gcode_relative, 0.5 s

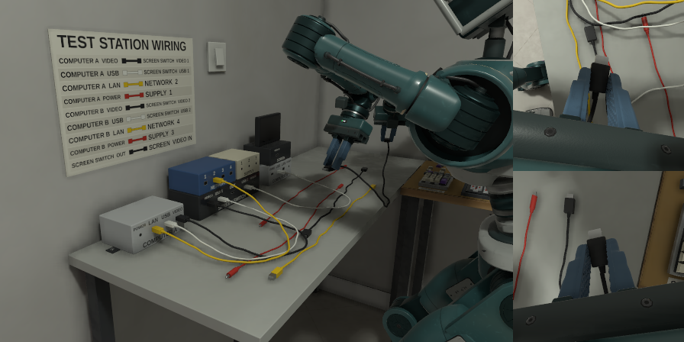R 330 -402 155, 19 -46 -86, -92 -39 0, 19. L 338 80 165, 18 47 -86, 93 -36 0, 19. Base. Camera -21 1003 420, 52 -81 -27, -84 -54 1

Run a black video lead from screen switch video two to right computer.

T1 G91 G1 X27.3 Y102.5 Z32.8 A-0.2 B0.1 C19.5 S0.0
T2 G91 G1 X49.8 Y-40.0 Z27.4 A-0.5 B-0.3 C-19.3 S0.0
